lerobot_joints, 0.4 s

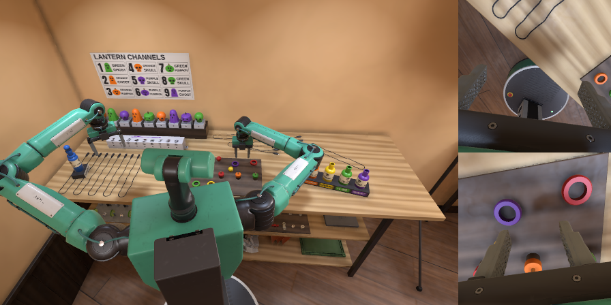R joints 83 56 -79 100 -93 96 -120, 590 -333 91, -1 0 -100, -28 -96 0, 58. L joints 127 52 -107 98 -66 99 -118, 558 309 303, 0 0 -100, 29 -96 0, 110. Torso joints 553. Base. Camera -415 -48 1010, 74 -15 -65, -22 -97 -2
{"right_j1.pos": 82.7, "right_j2.pos": 56.3, "right_j3.pos": -79.1, "right_j4.pos": 100.2, "right_j5.pos": -92.9, "right_j6.pos": 95.8, "right_j7.pos": -120.0, "right_grip.pos": 53, "left_j1.pos": 126.6, "left_j2.pos": 52.1, "left_j3.pos": -106.7, "left_j4.pos": 98.4, "left_j5.pos": -66.4, "left_j6.pos": 99.2, "left_j7.pos": -117.9, "left_grip.pos": 100, "t1.pos": 553.4, "forward.pos": 0.0, "left.pos": 0.0, "turn_left.pos": 0.0}

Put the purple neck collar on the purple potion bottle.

{"right_j1.pos": 81.8, "right_j2.pos": 51.0, "right_j3.pos": -82.2, "right_j4.pos": 97.4, "right_j5.pos": -94.9, "right_j6.pos": 92.0, "right_j7.pos": -117.6, "right_grip.pos": 53, "left_j1.pos": 126.8, "left_j2.pos": 52.1, "left_j3.pos": -106.7, "left_j4.pos": 98.4, "left_j5.pos": -66.3, "left_j6.pos": 99.3, "left_j7.pos": -117.8, "left_grip.pos": 100, "t1.pos": 552.1, "forward.pos": -0.1, "left.pos": 0.0, "turn_left.pos": 0.0}
